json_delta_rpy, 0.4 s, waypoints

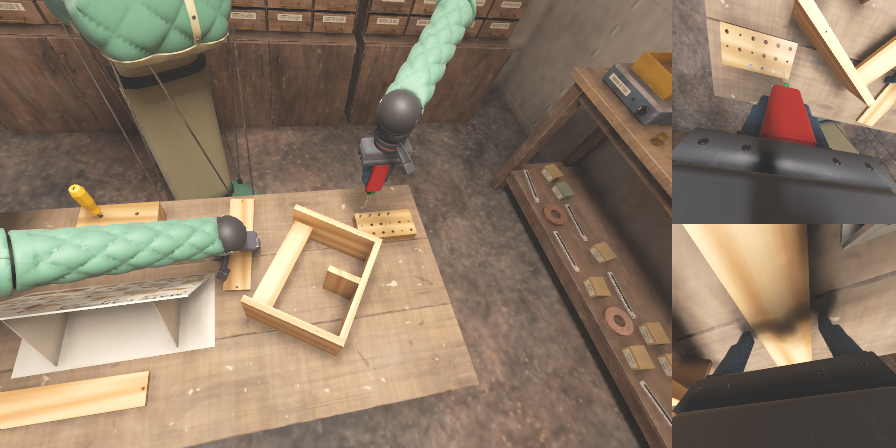R 516 -69 17, -30 18 -94, -51 -86 0, 90. L 629 277 231, 0 1 -100, -42 -91 0, 42. Base. Camera 950 -182 868, -35 39 -85, 58 80 13

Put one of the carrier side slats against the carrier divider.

{"right": {"position": {"x": 0.1, "y": 0.0, "z": 0.1}, "rotation": {"roll": -0.2, "pitch": -0.6, "yaw": -0.1}, "grip": 0.54}, "left": {"position": {"x": 0.6, "y": -0.1, "z": 1.0}, "rotation": {"roll": -0.6, "pitch": -0.2, "yaw": -0.5}, "grip": 0.29}, "base": {"forward": 0.0, "left": 0.1, "turn_left": 0.0}}
